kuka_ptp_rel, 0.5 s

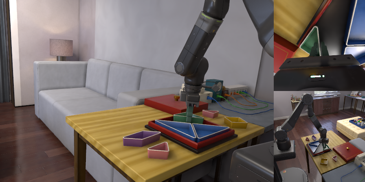R joints -4 50 102 -9 24 -44, 519 -47 833, 9 -6 -99, -82 55 -11, 14. Torso joints 495. Base. Camera -138 549 1114, 87 -45 -20, -45 -89 6

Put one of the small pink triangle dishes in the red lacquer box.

PTP_REL {A1 0.21, A2 -2.55, A3 -0.18, A4 0.81, A5 2.78, A6 -0.64}
GRIP(22.2)
